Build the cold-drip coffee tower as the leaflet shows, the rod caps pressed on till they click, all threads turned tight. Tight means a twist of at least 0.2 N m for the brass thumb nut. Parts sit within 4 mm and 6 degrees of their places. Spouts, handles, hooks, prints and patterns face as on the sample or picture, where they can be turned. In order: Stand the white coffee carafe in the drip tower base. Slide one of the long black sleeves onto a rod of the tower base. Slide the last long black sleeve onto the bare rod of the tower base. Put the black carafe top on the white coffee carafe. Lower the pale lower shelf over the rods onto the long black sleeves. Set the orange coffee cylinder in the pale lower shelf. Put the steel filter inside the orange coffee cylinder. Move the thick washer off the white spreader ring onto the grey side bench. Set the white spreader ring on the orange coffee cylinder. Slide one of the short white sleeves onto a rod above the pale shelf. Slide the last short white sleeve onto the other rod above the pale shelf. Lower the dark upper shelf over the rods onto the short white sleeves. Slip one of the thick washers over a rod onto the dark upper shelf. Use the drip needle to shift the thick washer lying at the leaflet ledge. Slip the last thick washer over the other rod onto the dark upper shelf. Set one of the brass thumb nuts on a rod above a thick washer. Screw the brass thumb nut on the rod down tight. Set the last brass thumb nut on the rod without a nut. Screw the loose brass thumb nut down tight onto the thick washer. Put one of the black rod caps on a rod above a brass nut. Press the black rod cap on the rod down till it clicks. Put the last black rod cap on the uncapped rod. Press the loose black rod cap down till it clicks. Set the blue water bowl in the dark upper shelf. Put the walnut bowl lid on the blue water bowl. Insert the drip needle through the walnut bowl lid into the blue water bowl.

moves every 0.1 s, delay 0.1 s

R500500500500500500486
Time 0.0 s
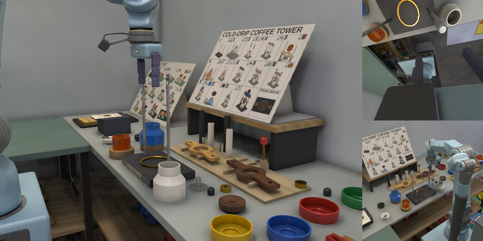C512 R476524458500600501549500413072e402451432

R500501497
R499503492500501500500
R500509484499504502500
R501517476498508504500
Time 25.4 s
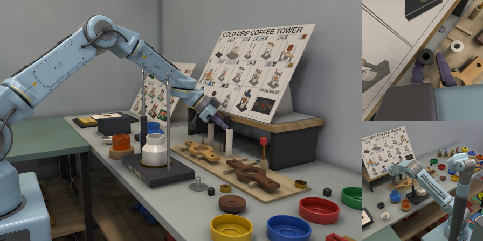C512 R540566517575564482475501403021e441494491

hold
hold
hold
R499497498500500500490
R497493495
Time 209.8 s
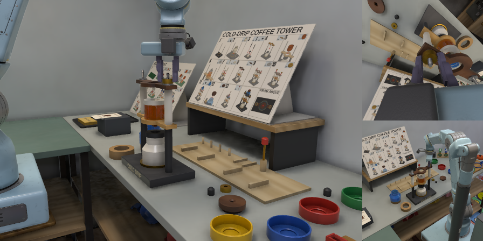C512 R496523457500600501408500539028e423442437

R499507499500511500500
hold
hold
R499506499500507500500
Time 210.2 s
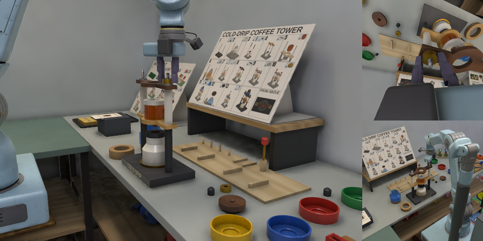C512 R496523456500600501414500551028e423442437

R499506499500511500500
R499506499499509500500
hold
hold
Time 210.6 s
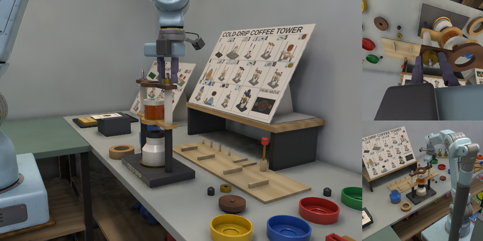C512 R495524456501600501419500559028e422442437

R499505499500509500500
R498505499500515500500
R498505499500512500500
hold
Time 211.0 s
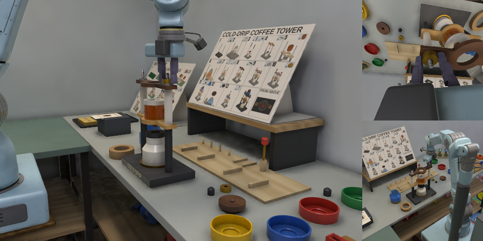C512 R495524456501600501426500568028e422442437

hold
R499504499499510501500
R498504499499518501500
R499504499500513500500
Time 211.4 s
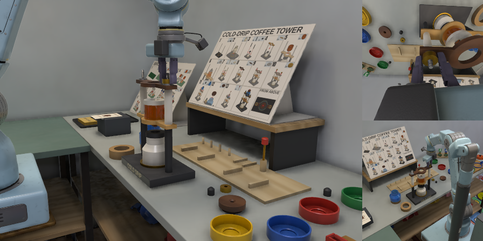C512 R495524455500600501433500574027e422442438

R499504500500505500500
R500503499500501500490
hold
hold
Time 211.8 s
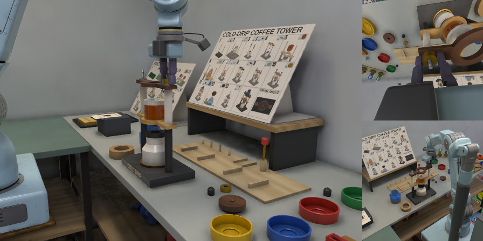C512 R495524455501600501442499582026e421442438

hold
hold
R499503499499509500500e501500498
R498503499499517500500
R498503499500514501500
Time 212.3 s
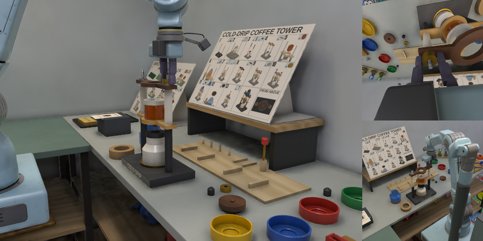C512 R494524455501600501446500584026e421442438

R499503499
hold
R499503499500503500500
hold
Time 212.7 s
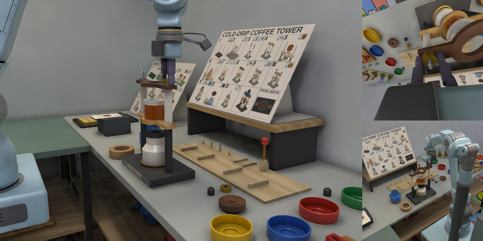C512 R494524455500600501455499589026e421441438

hold
R500499499500502500510
R500496499500502500508
R500495499
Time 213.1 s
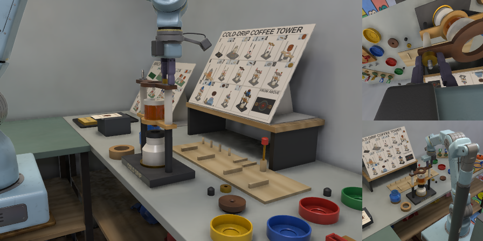C512 R494524455501600501456499590029e421441437

hold
hold
R500499499
R501494499
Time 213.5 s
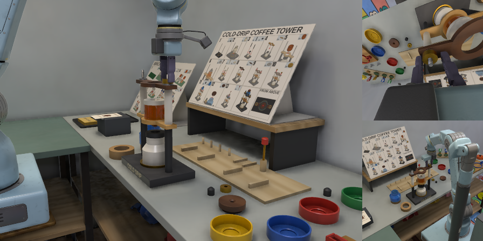C512 R494523455501600501457499590034e420441437

R501488499
R502482499
R505480498500499500500
R517486495500496500500
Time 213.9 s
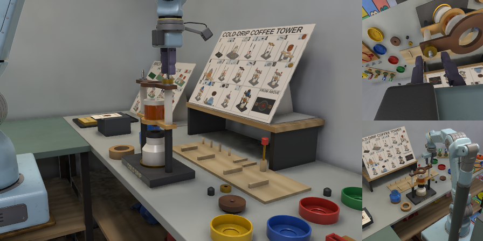C512 R495517454501600501457499590034e419441437

R530496492499493500500
R538511489499488501500
R537523488500484500500
R533533487500482500500
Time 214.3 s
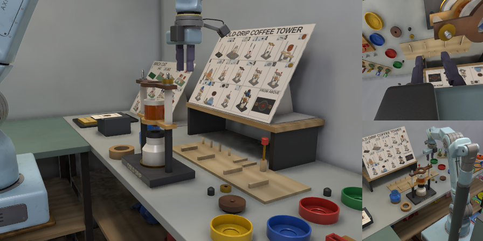C512 R508517451500600500445500583034e428444437

R528537488500481500500
R523541490500481500500
R520543490500482499500
R517544492500482499500e527519491
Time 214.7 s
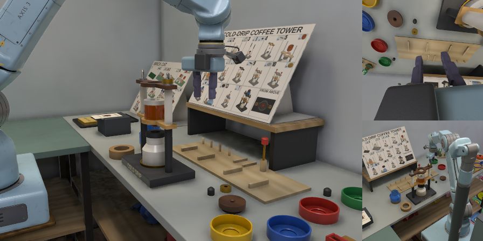C512 R521536445500600500421500562034e446454436

R515546493500482500500
R515546493500482500500
R514546496500482500500
R513547496500482500500
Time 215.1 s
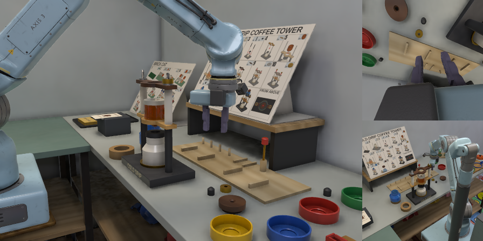C512 R526554442500600500409500541034e455462433

R512546497500482500500
R512543498501483499500
R511536500501486499500
R508526500500490500500
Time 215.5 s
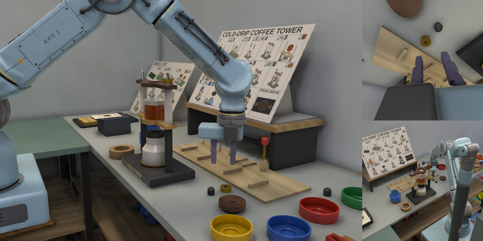C512 R532575441501600501401500514034e468476431

R505517500500493500500e509513495
Re504506495
R500502499
hold
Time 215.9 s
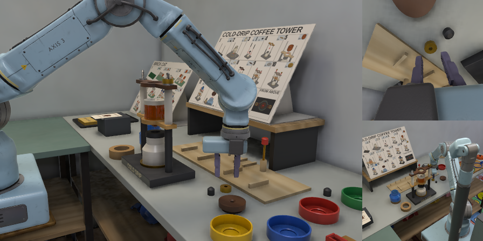C512 R534580441500600501400500508034e470479429

R500500500
R500501500499499500500
R500506501499495500500
R500512501499491500500
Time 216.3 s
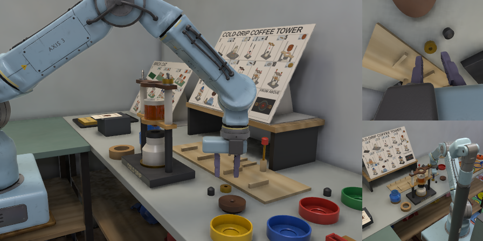C512 R534581442501600500400501505034e471480430

R500517500500493500500
R499518500
R498514500
R497508500
